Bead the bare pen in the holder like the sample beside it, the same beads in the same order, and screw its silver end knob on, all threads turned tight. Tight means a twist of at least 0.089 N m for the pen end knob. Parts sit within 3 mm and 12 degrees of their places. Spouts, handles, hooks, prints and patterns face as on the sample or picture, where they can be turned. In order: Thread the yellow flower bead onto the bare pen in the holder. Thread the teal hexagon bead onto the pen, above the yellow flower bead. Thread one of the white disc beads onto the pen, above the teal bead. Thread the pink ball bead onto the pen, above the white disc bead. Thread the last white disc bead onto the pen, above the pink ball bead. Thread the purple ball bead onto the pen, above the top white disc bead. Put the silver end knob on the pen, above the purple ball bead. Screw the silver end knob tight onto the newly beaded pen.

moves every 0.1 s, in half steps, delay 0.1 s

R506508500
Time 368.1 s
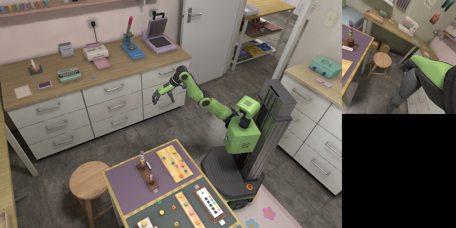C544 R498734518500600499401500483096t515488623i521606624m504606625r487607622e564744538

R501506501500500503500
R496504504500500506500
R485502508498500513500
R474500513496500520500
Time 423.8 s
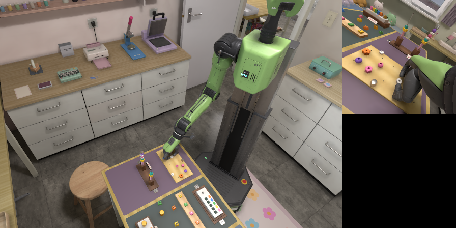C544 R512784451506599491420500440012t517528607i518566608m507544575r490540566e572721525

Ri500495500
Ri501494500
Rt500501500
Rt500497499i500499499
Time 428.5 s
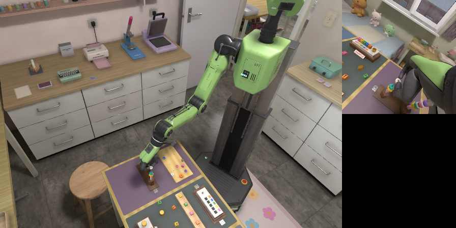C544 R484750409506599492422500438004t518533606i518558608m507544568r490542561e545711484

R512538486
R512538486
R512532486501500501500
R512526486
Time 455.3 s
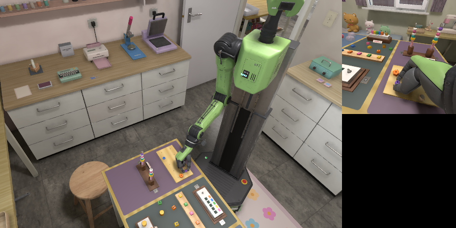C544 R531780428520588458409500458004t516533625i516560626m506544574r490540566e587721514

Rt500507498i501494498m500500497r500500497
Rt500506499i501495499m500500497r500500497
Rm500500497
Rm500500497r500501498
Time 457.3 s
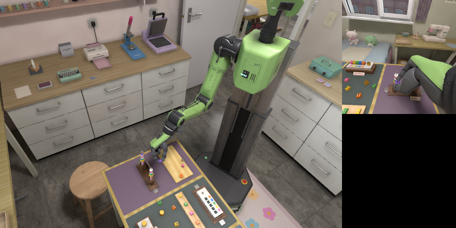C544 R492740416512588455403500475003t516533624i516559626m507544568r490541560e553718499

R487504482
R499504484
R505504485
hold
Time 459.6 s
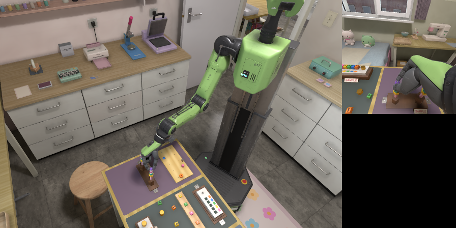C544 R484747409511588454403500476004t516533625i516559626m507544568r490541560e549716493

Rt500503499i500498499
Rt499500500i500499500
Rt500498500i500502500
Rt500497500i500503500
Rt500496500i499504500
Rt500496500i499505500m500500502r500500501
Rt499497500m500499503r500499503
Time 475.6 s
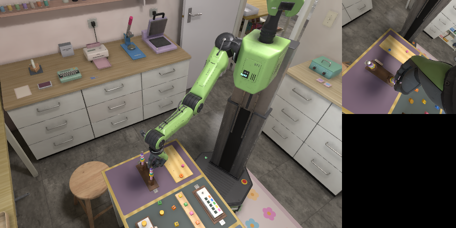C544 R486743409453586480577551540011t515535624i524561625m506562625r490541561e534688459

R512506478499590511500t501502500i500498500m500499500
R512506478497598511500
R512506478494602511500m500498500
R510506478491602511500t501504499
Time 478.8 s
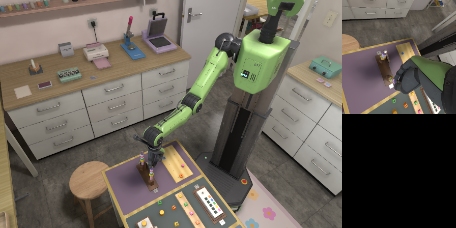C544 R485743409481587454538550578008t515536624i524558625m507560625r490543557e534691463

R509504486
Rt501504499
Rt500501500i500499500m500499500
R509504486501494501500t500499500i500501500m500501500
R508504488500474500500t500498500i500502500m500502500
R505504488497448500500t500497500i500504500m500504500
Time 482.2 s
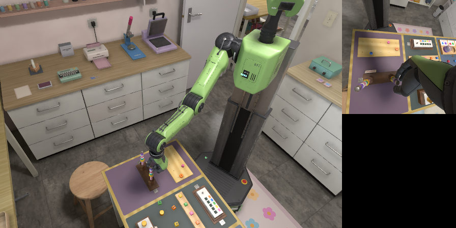C544 R486743408446584499584554508020t515529624i524565625m507565625r490540566e534686457

R504504496502416493500t501503500i499499500m500498500
R506504495500434494500t500502500i500498500m500498500
R506504492500462497500t501502500
Rt501506499i500497500m500497499r500500498
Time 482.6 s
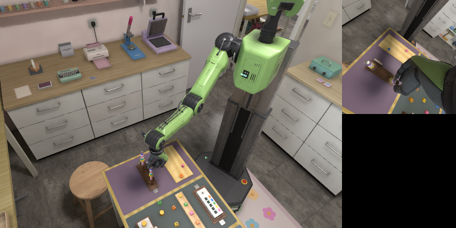C544 R486743409460587471569550553016t515532624i524563625m507563625r490540566e534689460

Rt500501500i500501500m500499500r500500501
Rt500498500i500500501m500501500r500500501
Rt499497501m500500501
Rt500502500i500495500m500496500
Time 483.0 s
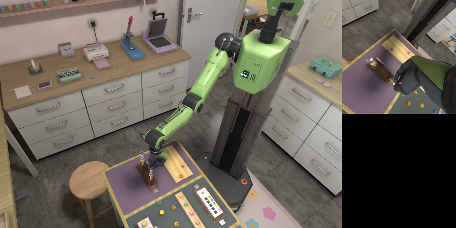C544 R485743409460587470568550554015t515533624i524563626m507562625r490540566e534689460

Rt500502500i500498499m500499500
R509504486503518503500t501507498i499496498m500497498r500500498
R512504484503542506500t500501500i500499500m500499500r500500499
R514504479502566509500t500504499i500497500m500497500r500500499
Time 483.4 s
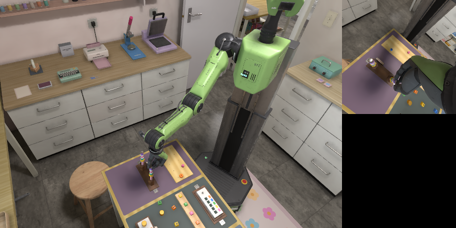C544 R485743409457586475572550547010t515535624i524560625m507559624r490540565e534688459

R514506479501586510500t500506498i499495499m499496499r500500497
R512506478498596513500t501507498
R512506478495600512500i499497499r500500497
R511506479492602512500t502504499m500498500r500500497
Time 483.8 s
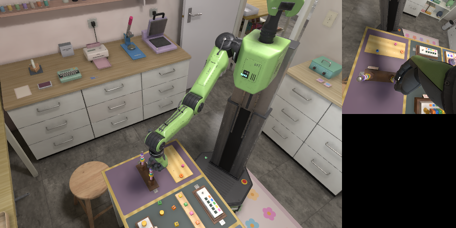C544 R485743408444583507583556494008t514535624i523558625m506558624r490541562e534685457

R508506479490602509500t502505499
R507504481488600508500r500501497
R505504482487600506500
R504504483487600504500m500498499
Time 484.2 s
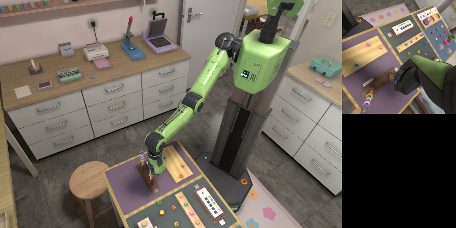C544 R485743408458582539551557436008t514535624i523558625m506558625r490541559e533685457

R502504485486602502500r500501499
R501504486484602501500t502506498
R499504487485600498500r500501499
R501504489486600496500t502507498
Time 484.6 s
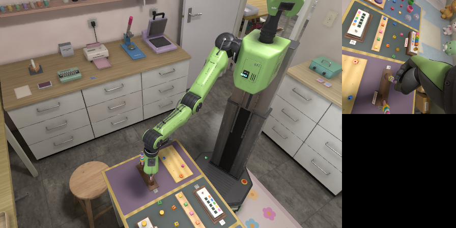C544 R485743408494587548490548413008t514535624i523558625m506558625r490542558e532688461

R502504490486600494500i500496499m500497498r500500499
R502504490488600492500r500500499
R503504492491600490500i499496499
R503504494492602488500r500501499
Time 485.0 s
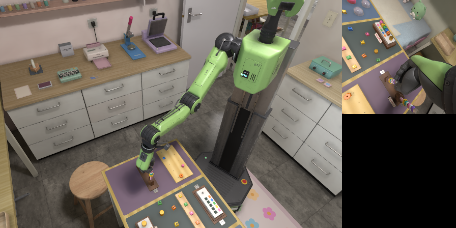C544 R484743408530591529434542438007t515536623i524558625m506558625r490543557e531692465

R505506493494602487500t502504499m500497499
R506506492496600487500
R507506493498600486500
R510506493499602487500
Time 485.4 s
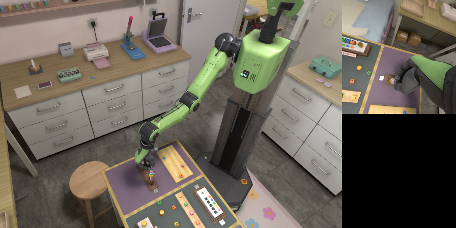C544 R484743409549587492413549497008t516535624i524558625m506558625r490543556e531694468

R512506492502602487500
R513504491505600488500
R515504489508600488500t500506498r500499500
R515504487509600489500
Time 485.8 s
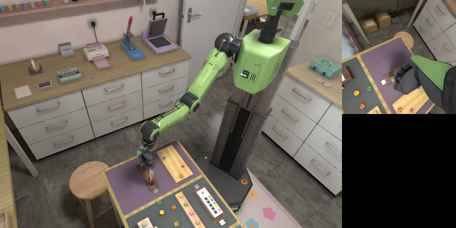C544 R484743410538582458440557556008t515535624i523558625m506557625r490543556e532695469

R516504485510600493500
R518502484510598496500t502507498
R519502483511598498500
R519502483511588501500
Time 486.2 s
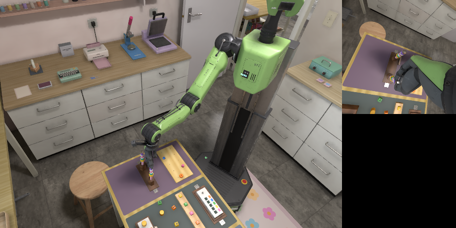C544 R484743409505584446499554584008t514535624i523557625m506558625r490543556e533693465

R518502481510574502500
R515504481507550502500
R512504484
R512504486501504501500
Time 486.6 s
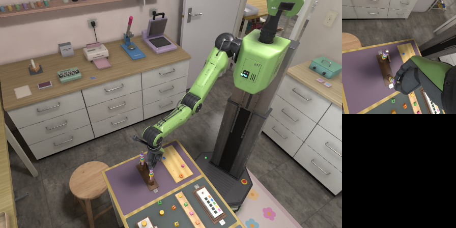C544 R485743409482587454538550578007t514535624i523558625m506558625r490543556e533690462

hold
Rr500501500
Rt501503499i500498499m500499499
R509504486501498501500t500499500i500501500m500501500r500499500
R506504486500482500500t500498500i500502500m500502500r500499500
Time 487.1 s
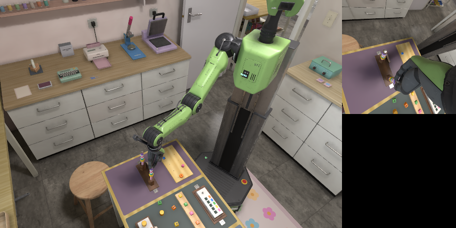C544 R485743409481587454538550578008t514535624i524558625m506558625r490543556e533691463

R505504488497458500500t500497500i500503500m500503500
R503504489494434500500t500496500i500504500m500504500
R502504487493416501500m500504500
R502504485491404505500t501498500i500504500m500504500r500499504
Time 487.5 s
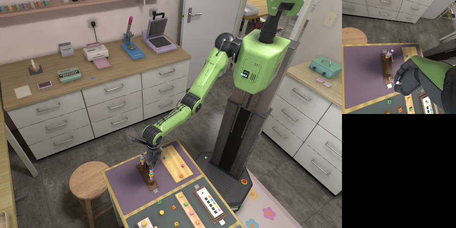C544 R485743410501585447507553585015t514531624i524561625m506561625r490542556e533693465

R501504483491402508500t501499500r500498506
R502506482492400510500r500498508
R504504478494400511500
R505504476495400512500t500499500r500500504
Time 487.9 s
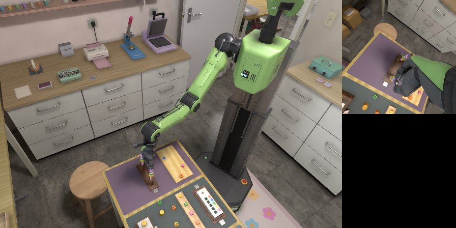C544 R484743410535582455447557563020t515530624i524564625m506565625r490540563e532695469

R507502475498400515500
R508502474501400516500
R508502474503400516500
R513504472505400517500
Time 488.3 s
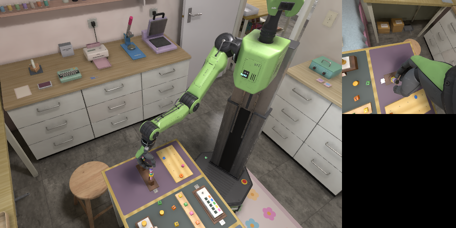C544 R484743409549586487414550506020t515529624i524565625m506565625r490540566e531694468

R516504472506400516500
R517504474509400516500
R517504474511400515500
R520504474514400512500
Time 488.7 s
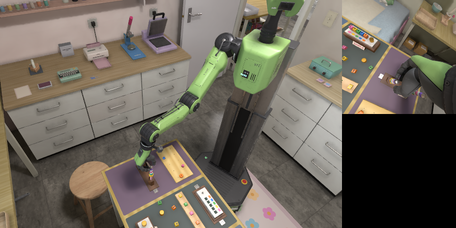C544 R484743409534591524428542445020t515529624i524565625m506565625r490540566e531692465

R520504477515400511500
R519504480515400511500
R521504481515400508500
R522506483518400505500
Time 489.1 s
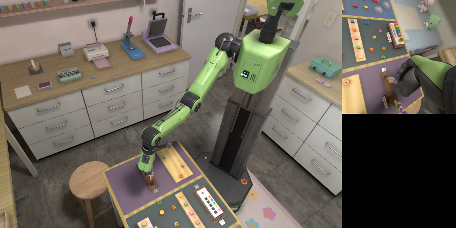C544 R485743408499588547481546413020t515529624i524565625m506565625r490540566e532688461

R519506485518400502500
R519506488517400501500
R518504490516398499500
R516504491516398497500
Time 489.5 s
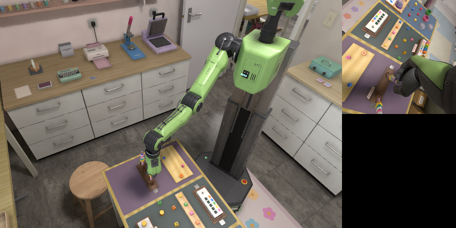C544 R485743408462582542544556430020t515529624i524565625m506565625r490540566e533686457

R516504494514400495500
R513504496513400494500
R511504498510400491500
R509502498508400490500
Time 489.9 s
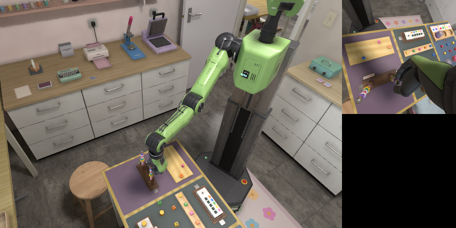C544 R486743408444582512581557485020t515529624i524565625m506565625r490540566e534686457

R506504497505400490500t500499500
R503504497503410492500t501500500
R503504494502424493500t501505499i500498499m500498499r500500499
R505504493502450496500t501500500i500501500m500500501r500500501
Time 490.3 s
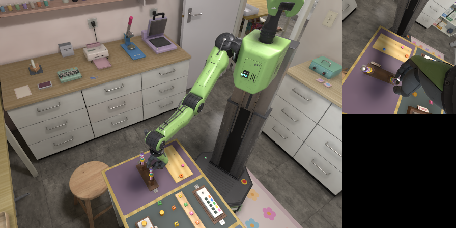C544 R486743409455586477574551543021t515529624i524564625m506565625r490540566e534688459

R506504489501480499500t500503500i500498500m500498500r500500499
R508504488501496501500t500505499i499497500m500498499r500500497
Rm500497499r500500497
Rt500498500i500501500m500500501r500500501
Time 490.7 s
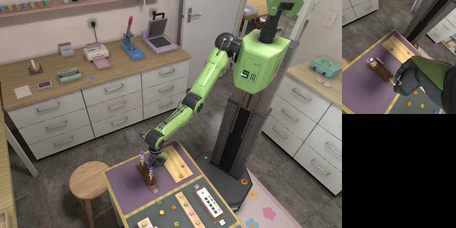C544 R485743409461587470568549555014t515534623i523562625m506562624r490540564e534689460

Rt500501500i500501500m500499500r500500501
R509502486501502501500t500504499i500498499m500497499r500501498
R511504485503518503500r500500497
R512504484503542506500i500498500r500500497
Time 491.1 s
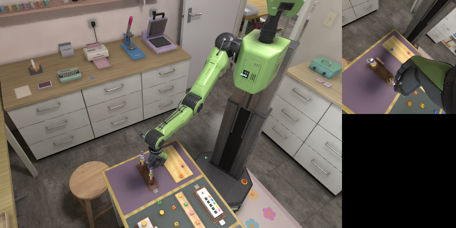C544 R485743409460587471569550553011t515535623i523561624m506560624r490541563e534688459

R512504481502566509500r500500497
R514506479499586511500t501503500i500499500
R514506477498596513500i500498500r500501497
R512506478495600512500m500498500r500501497
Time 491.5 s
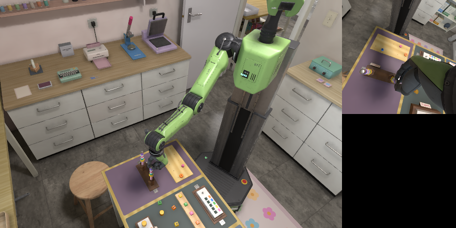C544 R485743408446584497583554510009t515536623i523560624m506560624r490541560e534685457

R511506479494602511500t502504499
R508506479490602509500t501502500r500501499
R507506481488600508500t502503499
R505506482487600506500
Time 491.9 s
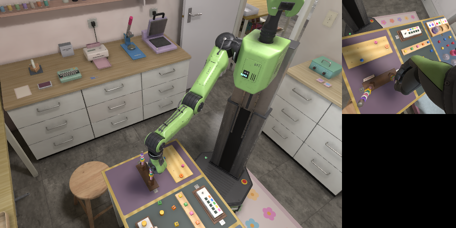C544 R485743408452581533563558448009t515535623i523560625m506559624r490542557e533685457

R504504483486600505500r500500501
R502504485486600502500
R501504486486600499500
R501504486485602498500
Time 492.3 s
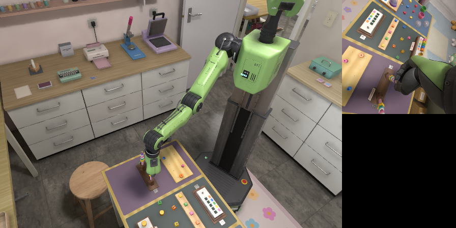C544 R485743408484586549507550414009t515536623i523559625m506559625r490542558e532687460

R502504487485602495500
R502504490486600494500
R500504492488600492500
R502504490489600491500t501502500
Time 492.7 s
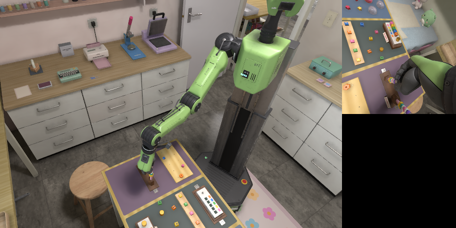C544 R484743408522591536446542427008t516536623i523560625m506559624r490542558e532691464

R503506492492600488500
R505506493494602487500
R506506495495602486500
R507506493498600486500i500498500m500498500
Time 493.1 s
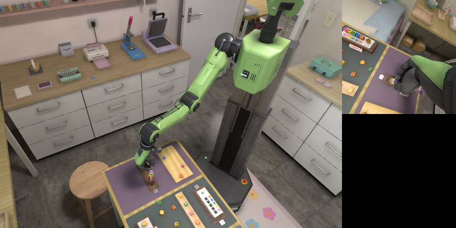C544 R484743409547588502413546481009t516536623i523560625m506559624r490542558e531694468

R510506493501600486500t500503499
R512506492502600487500
R513506491505600488500t500504499
R515506489508602488500
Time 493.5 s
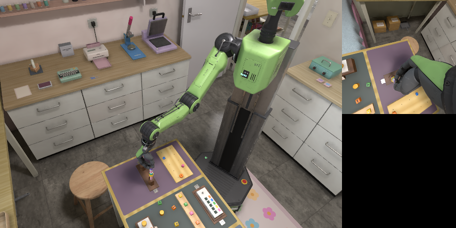C544 R484743409543583465429555543009t516535624i524559625m506558625r490542558e532695469

R516504488509602489500t500506498i499498499
R516504485510600493500t501507498m500498499
R518504484512598495500t501508498m500497499r500500499
R519504483511598498500t501506499
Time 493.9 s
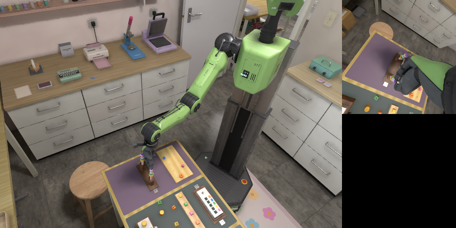C544 R484743410515583447483555582008t515536623i523559625m506558625r490542558e532693466

R519504483511588501500t501506498
R516504482510574502500t501505499
R514504482507550502500m500498499
hold
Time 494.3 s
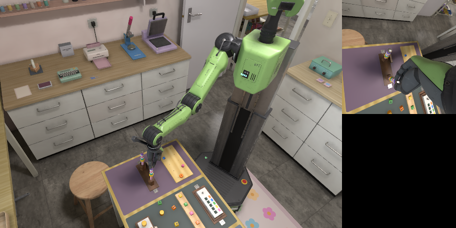C544 R485743409484587453534550580008t515536624i523559625m506558625r490542557e533691462

R511504485501504501500
Rt501506498
Rm500497499
Rt501503499i500499500m500498499
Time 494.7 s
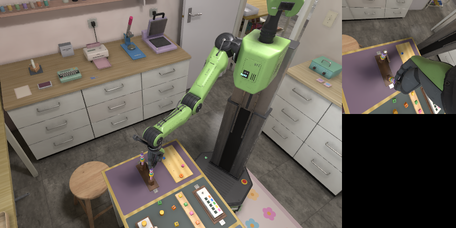C544 R485743409481587454538550578008t515536624i523559625m506559625r490542557e533691462

R509504486501498501500t500499500i500501500m500501500
R506504486500482500500t500498500i500502500m500502500
R505506488497458500500t500497500i500503500m500503500
R502506487494434500500t500496500i500504500m500504500
